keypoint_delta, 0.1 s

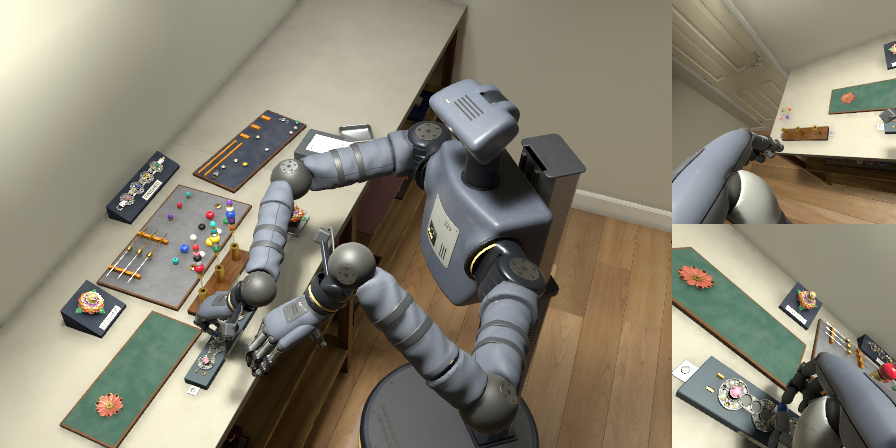R -256 1367 1060, -3 100 2, -93 -3 37, 3, tips 18 33 106, 18 58 108, 7 44 64, -10 41 58, -22 41 52. L -73 1047 781, 0 100 0, 96 0 28, 96, tips 15 12 123, 21 -106 124, 4 -106 125, -13 -107 122, -28 -104 102. Base. Camera 1420, 1 69 72, 100 -1 0

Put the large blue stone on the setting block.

R498506500495500500503500497t500502498i500496498m500500500r500499501l500500500 L500499501 B500500500
